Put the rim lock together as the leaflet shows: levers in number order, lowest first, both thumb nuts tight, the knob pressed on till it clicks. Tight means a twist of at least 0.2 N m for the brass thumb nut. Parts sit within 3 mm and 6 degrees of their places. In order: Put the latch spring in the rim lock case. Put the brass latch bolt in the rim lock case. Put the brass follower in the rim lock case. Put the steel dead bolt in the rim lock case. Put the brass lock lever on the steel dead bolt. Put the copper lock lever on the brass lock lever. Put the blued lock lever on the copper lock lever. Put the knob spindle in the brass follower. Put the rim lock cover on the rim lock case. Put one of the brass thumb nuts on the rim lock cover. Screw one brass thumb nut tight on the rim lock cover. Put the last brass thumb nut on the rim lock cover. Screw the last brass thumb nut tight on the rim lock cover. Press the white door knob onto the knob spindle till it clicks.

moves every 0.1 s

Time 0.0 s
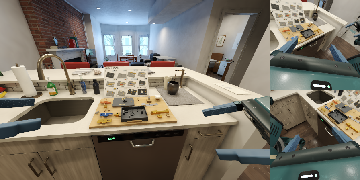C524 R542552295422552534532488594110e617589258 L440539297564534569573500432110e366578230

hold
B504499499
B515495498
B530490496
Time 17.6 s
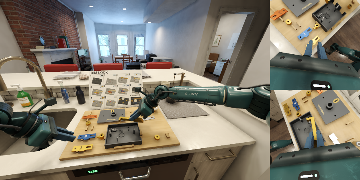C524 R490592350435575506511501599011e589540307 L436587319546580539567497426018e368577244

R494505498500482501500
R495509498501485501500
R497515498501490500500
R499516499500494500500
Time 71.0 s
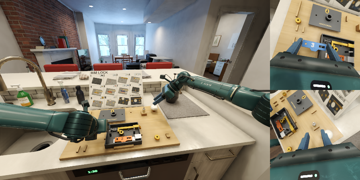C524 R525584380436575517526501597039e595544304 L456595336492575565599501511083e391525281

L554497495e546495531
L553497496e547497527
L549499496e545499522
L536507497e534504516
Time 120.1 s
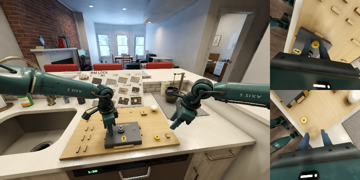C524 R540591339472594519529490595041e614530282 L465603338500600501462499593027e415516291

hold
hold
hold
L500500499499513500500
L500500499500535501500
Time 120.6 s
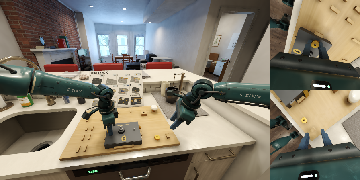C524 R540591339472594519529490595041e614530281 L465603338500600500470500595026e415517291

L500500500500549501500
L500500500500553500500
L499500500501554500500
L499500501501555500500e494508501
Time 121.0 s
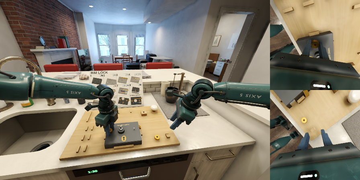C524 R540591339472594519529490595041e614530282 L465603338500600500545500589026e411522292

L499500501501555500500
L499500501501554500500
L500500502501554500500
L500500502501554500500
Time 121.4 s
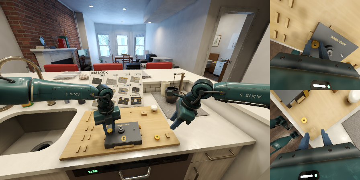C524 R540591339472594519529490595041e614530282 L465603338499600499596501527026e409526293

L500500502501555500500
L500500502501555500500e496506500
L500500502501554499500
L501500502501554499500
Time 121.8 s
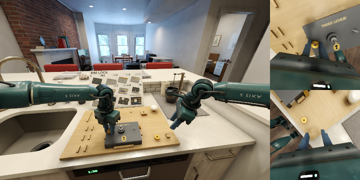C524 R540591339472594519529490595041e614530282 L465603338499600499585500448026e407530293

L501500502501555499500
L501500502501555499500
L501500501501555499500e498504500
L501500501501554499500
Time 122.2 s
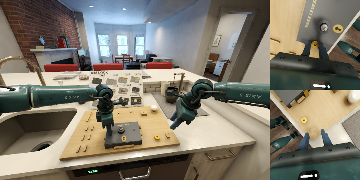C524 R540591339472594519529490595041e614530282 L465603338499600499529500404026e406533294

L502500501501554500500
L502500500501555500500
L501500500501555499500
L501500500501555499500e499504501
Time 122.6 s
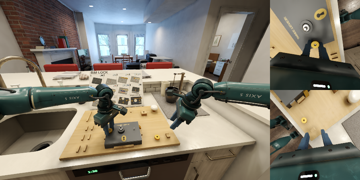C524 R540591339472594519529490595041e614529281 L465603338499600500441499419026e405536294

L501500499501555500500
L501500499500555500500
L500500499500554500500
L500500498500554500500
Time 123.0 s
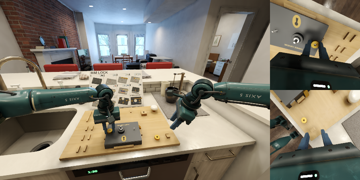C524 R540591339472594519529490595041e614530281 L465603338499600500402499479026e405538294

L500500498500555500500e499503500
L499500498500555500500
L499500498500542500500
L498500499500520501500
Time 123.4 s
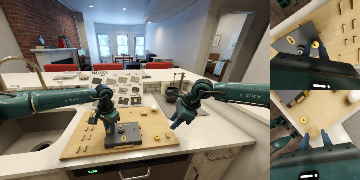C524 R540591339472594519529490595041e614529281 L465603338500600500420500560026e404539294

hold
L498500499
hold
L498500499499500501510
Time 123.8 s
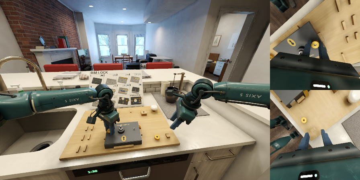C524 R540591339472594519529490595041e614529281 L466603338500600500423500564026e404540294

L498500499499500501508
L499500499500499500500
hold
L500500500500487500500
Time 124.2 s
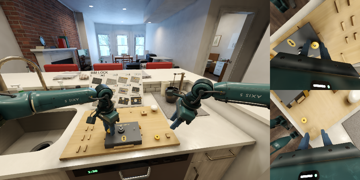C524 R540591339472594519529490595041e614530282 L465603338500600500423500563034e404540294

L500500500500466500500
L500500500499451500500e502494500
L500500500499446500500
L500500500500445500500
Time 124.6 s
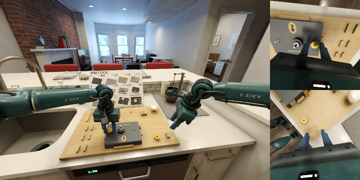C524 R540591339472594519529490595041e614530282 L465603338499600500400499494034e405538294

L500500500500445500500
L500500500500446500500
L500500500500446500500e501493499
L500500500500446499500
